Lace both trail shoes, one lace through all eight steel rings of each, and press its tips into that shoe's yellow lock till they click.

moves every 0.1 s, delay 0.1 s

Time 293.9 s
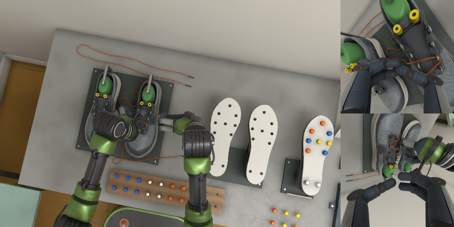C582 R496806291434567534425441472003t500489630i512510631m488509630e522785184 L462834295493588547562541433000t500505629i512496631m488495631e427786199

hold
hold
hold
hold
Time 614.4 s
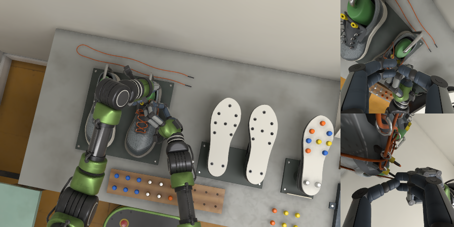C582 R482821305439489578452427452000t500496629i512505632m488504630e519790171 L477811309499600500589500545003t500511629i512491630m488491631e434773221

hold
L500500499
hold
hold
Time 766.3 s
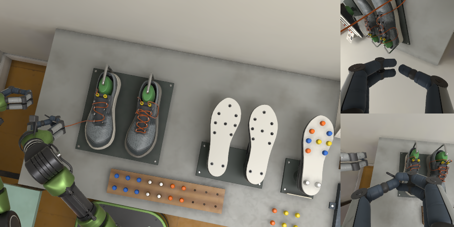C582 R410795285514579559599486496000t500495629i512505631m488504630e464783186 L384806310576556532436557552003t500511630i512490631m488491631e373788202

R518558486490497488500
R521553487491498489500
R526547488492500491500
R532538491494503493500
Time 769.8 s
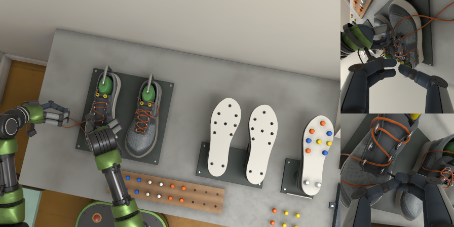C582 R446839287523587544584460536000t500495629i512505631m488504630e476786187 L413816296582557511449562560003t500511630i512490631m488491631e379791195

R494500500
R496499500
hold
hold
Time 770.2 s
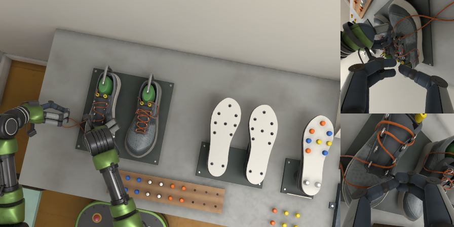C582 R445839287523587544584460535000t500495629i512505631m488504630e476785188 L413816296582557511449562560003t500511630i512490631m488491631e379791195

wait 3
R498499500501497502500
R496499501501495503500
R495500501501493504500
R495500501501492505500
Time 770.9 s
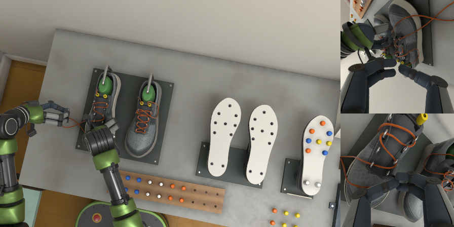C582 R444839288520587545584461538000t500495629i512505631m488504630e476785188 L413816296582557511449562560003t500511630i512490631m488491631e379791195

R494500501501492505500
R495499501501493505500
R496499500501495504500
hold
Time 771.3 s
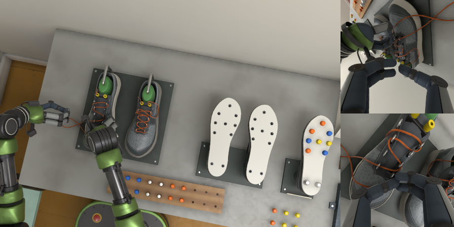C582 R441839288511588547582466545000t500495629i512505631m488504630e477785188 L413816296582557511449562560003t500511630i512490631m488491631e379791195

R499499499500499501500t500499500i500499499m500500499
Rt500496500i500502499m500503500
Rt500494501i500504499m500505500
Rt500494501i500505499
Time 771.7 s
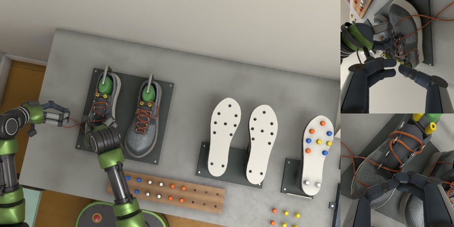C582 R441839288509588547582467547000t500494628i512506631m488505630e477785188 L413816296582557511449562560003t500511630i512490631m488491631e380791195

Rt500494502
Rt500494502i500502500m500502500
hold
R500499499t500495502
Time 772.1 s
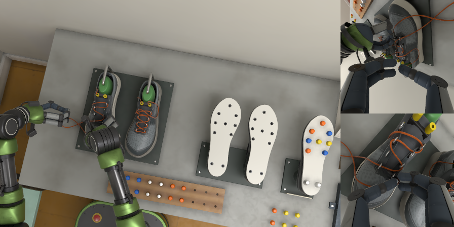C582 R441839288509588547582467547002t500490628i512510630m488509630e477785188 L413816296581557511449562560003t500511630i512490631m488491631e380791195

R499492495501499499500t500496502
R498484491503497497500t500497502
R497483489510486490500t500500501
R498487491518475483500t500502499
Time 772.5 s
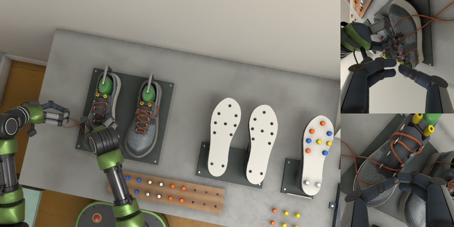C582 R441836287509587549580464548006t500486630i512510630m488509630e477787185 L413816296582557511449562559003t500511630i512490631m488491631e379791195

R498493494522466476500t500503499
R498497496523462473500
R498500498521461471500
R499501499519461469500
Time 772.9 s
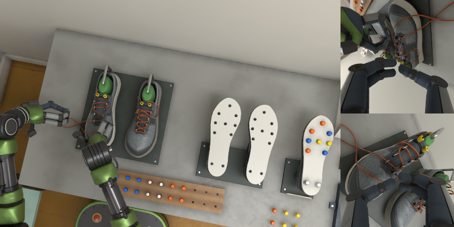C582 R440833286506569572544433560004t500489630i512510630m488509630e478790175 L413816296582557511449562560003t500511630i512490631m488491631e379791195

R499500499516461468500
R499499499514461467500
R499499499512461465500
R499499500510462464500
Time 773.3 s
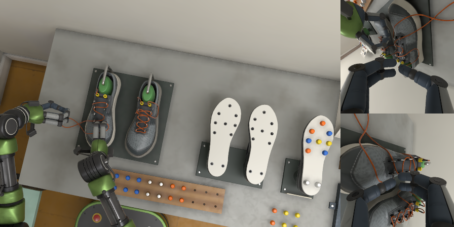C582 R439833286491553584488416552004t500489629i512510630m488509630e479791170 L413816296582557511449562560003t500511630i512490631m488491631e379791195

R499499500508463463500
R498499500506463462500
R498498500504464461500
R498498501503465460500
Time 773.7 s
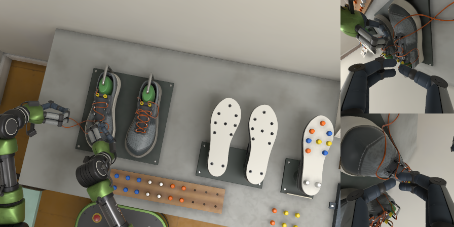C582 R438833286476552582434429526004t500489629i512510630m488509630e479792168 L413816296582557511449562560003t500511630i512490631m488491631e379791195

R498497501501467459500
R498497501500468458500
R497497501499469457500
R497499501498471457500
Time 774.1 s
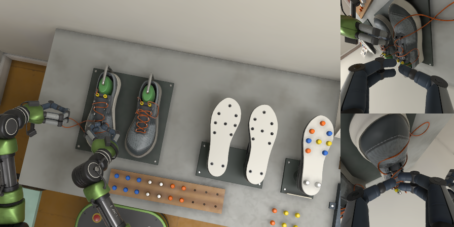C582 R437832287473563573405470491004t500489629i512510630m488509630e478791170 L413816296582557511449562560003t500511630i512490631m488491631e379791195

R497501503497476462500
R497503504497481469500
R498503504498489481500
hold
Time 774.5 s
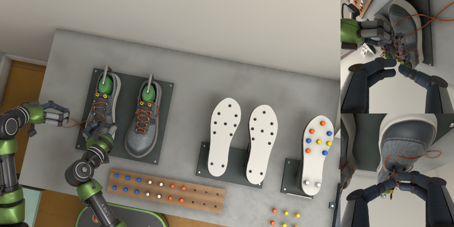C582 R436833288484575565407511464004t500489629i512510630m488509630e475790173 L413816296582557511449562560003t500511630i512490631m488491631e379791195

R501500500500499497500
hold
hold
hold
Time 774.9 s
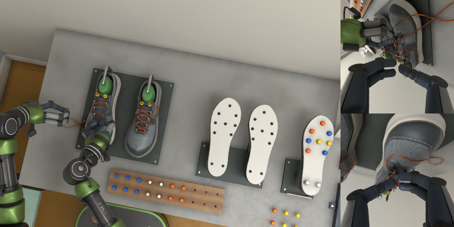C582 R436834289486576564409516462004t500489629i512510630m488509630e474790173 L413816296582557511449562560003t500511630i512490631m488491631e379791195

hold
R500502500498493503500
R500505501497487505500
R500506502496482507500
R500506502497482508500
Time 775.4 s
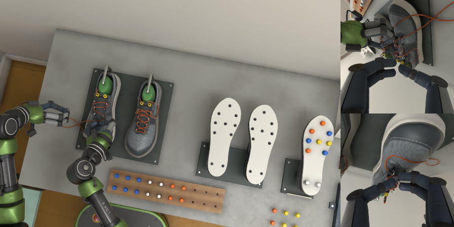C582 R436835289476577559413510451004t500489629i512510630m488509630e477790172 L413816296582557511449562559003t500511630i512490631m488491631e379791195

R499506503498486506500
R498508504499491504500
R498506503
hold
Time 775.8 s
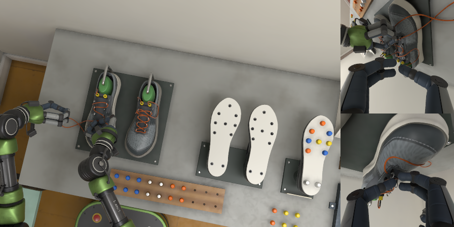C582 R434837291464576554420504440003t500490629i512510630m488509630e478791172 L413816296582557511449562560003t500511630i512490631m488491631e379791195

R500503499
hold
Rt500503501i500496500m500496500
Rt500504500
Ri500495500m500495500
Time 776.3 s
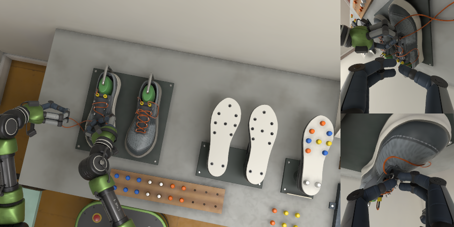C582 R434838291464576554420504440000t500491629i512509630m488508630e478791173 L413816296582557511449562560003t500511630i512490631m488491631e379791195

Rt500505500i500495500m500495500
Ri500495500m500495500
Rt500504500i500495500m500495500
Rt500502499i500497499m500498499
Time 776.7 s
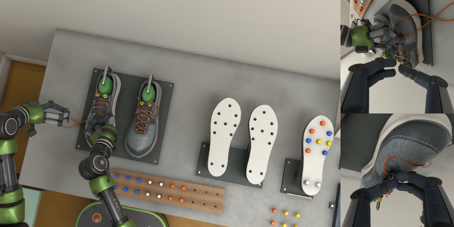C582 R434838291464576553420504440000t500494630i512505632m488504631e478791173 L413816296582557511449562560003t500511630i512490631m488491631e379791195

Rt500505497i500495497m500497498
Rt500506496m500496497
hold
hold
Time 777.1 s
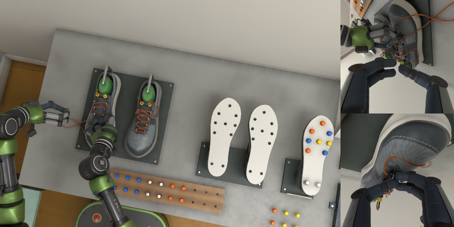C582 R434838291464576553420504440000t500494630i512505632m488502631e478791173 L413816296582557511449562559003t500511630i512490631m488491631e379791195

R500501498
R498501499
R497501499
R496500499
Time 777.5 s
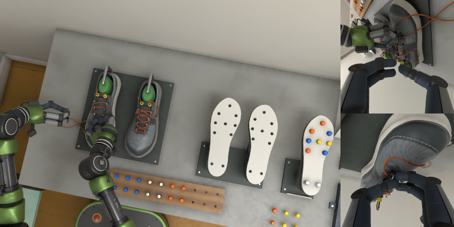C582 R434838291464576553420504440000t500494630i512505632m488502631e478790173 L413816296582557511449562560003t500511630i512490631m488491631e379791195

hold
hold
hold
hold
